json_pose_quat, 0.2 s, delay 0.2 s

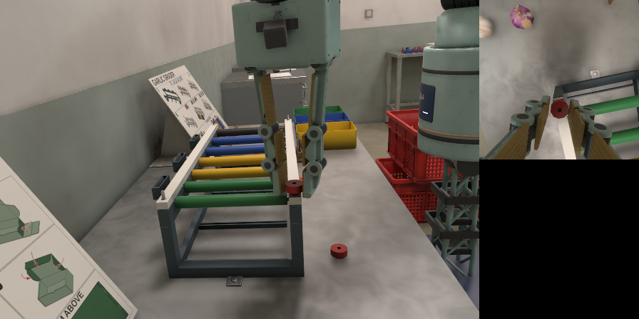R 591 790 164, 0 0 -100, 94 -34 0, 32. Base. Camera 600 1302 372, 13 -94 -32, -99 -10 -9
{"arm": {"position": [0.591, 0.790, 0.164], "rotation": [0.001, 0.817, 0.576, -0.002], "gripper": 0.032}, "base": [0.000, 0.000, 0.000]}

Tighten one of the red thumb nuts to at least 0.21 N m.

{"arm": {"position": [0.592, 0.790, 0.165], "rotation": [0.001, 0.779, 0.627, 0.000], "gripper": 0.041}}
